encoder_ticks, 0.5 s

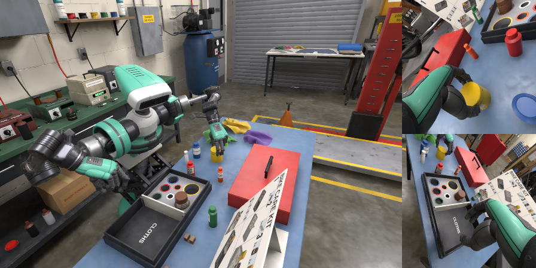R joints 4 95 53 89 121 -98 -36, 459 -432 206, 0 0 -100, 64 77 0, 36, tips 15 22 124, 23 72 125, 6 72 125, -10 40 66, -22 39 59. L joints 127 57 -89 122 85 -65 34, 523 93 63, 0 0 -100, -82 57 0, 53, tips 15 -10 124, 24 -77 126, 6 -79 125, -10 -40 58, -21 -40 53. Torso joints 88. Base. Camera 986 -666 663, -51 70 -49, 82 57 -5
2098,3127,2654,3062,3429,931,1642,36,15,22,124,23,72,125,6,72,125,-10,40,66,-22,39,59,3487,2698,1030,3438,3010,1305,2435,53,15,-10,124,24,-77,126,6,-79,125,-10,-40,58,-21,-40,53,88,0,0,2048

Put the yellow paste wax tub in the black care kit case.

2098,3126,2654,3062,3428,931,1642,36,15,22,124,23,73,125,6,72,125,-10,40,65,-21,39,58,3504,2690,1052,3421,3041,1279,2424,38,16,-28,122,23,-66,124,6,-72,123,-11,-42,56,-22,-42,51,88,0,0,2048
